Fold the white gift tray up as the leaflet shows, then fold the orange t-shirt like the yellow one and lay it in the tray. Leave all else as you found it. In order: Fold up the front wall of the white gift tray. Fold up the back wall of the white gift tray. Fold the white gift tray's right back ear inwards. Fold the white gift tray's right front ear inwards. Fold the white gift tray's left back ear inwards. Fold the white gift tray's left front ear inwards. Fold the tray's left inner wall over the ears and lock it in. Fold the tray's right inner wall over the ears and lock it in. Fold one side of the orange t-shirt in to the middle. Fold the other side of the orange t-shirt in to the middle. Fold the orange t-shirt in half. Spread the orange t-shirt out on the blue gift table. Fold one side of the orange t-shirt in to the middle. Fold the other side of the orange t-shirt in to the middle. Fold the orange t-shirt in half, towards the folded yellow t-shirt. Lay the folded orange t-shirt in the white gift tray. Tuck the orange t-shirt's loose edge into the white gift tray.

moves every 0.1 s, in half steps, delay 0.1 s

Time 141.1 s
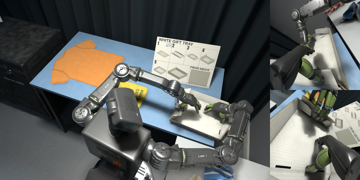C550 R630766419500600503424498564096t516492623i521606624m504607625r488607622l472605602e613731344 L584749418506600500401506508096t516510622i521394624m504394626r488393622l472396602e486701450

Rt498501500
Lt503499501
hold
hold
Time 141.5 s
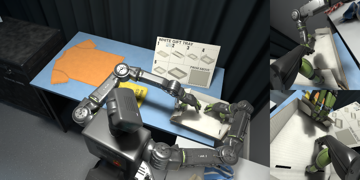C550 R630766419499600503424497564096t516492623i521606624m504606626r488607622l472605602e613731344 L584749418507600500401506508096t516510622i521394624m504394626r488393622l472396602e486701450

hold
Rm501502501
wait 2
Rm501502500 L497506501
L497508501
hold
L499510502
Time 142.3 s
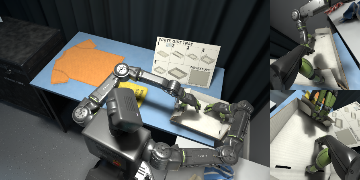C550 R630766419499600503424497565096t516492623i521606624m504607625r488607622l472605602e613731344 L584749418507600500401507508096t516510623i521394624m504394626r488393622l472396602e486701450

L499512502
L497514501
L497514501
L497514501
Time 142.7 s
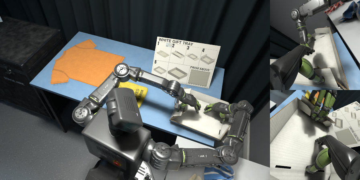C550 R630766419500600503424498565096t516492623i521606624m504607625r488607622l472605602e613731344 L584749418506600500401506508096t516510623i521394624m504394626r488393622l472396602e486702450

hold
hold
Rm500502501
L499510502
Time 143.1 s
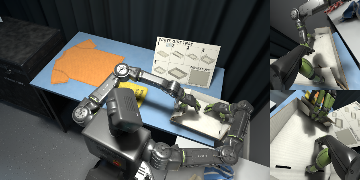C550 R630766419500600503424498565096t516492623i521606624m504607625r488607622l472605602e613731344 L584750418506600500401506508096t516510623i521394624m504394626r488393622l472396602e486702450

hold
hold
Rm501502502
hold
hold
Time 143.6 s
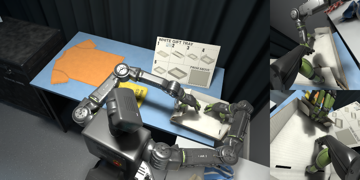C550 R630766419499600503424498565096t516492623i521606624m504607625r488607622l472605602e613731344 L584750418506600500401506508096t516510623i521394624m504394626r488393622l472396602e486702450

hold
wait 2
Rm501502500
hold
hold
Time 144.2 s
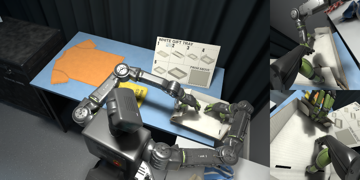C550 R630766419499600504424497565096t515492623i521606624m504607626r488607622l472605602e613731343 L584750418506600500401506508096t516510623i521394624m504394626r488393622l472396602e486702450

hold
hold
Rm500501501
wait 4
Rt500501501
hold
Rm501501501
Rt500501500
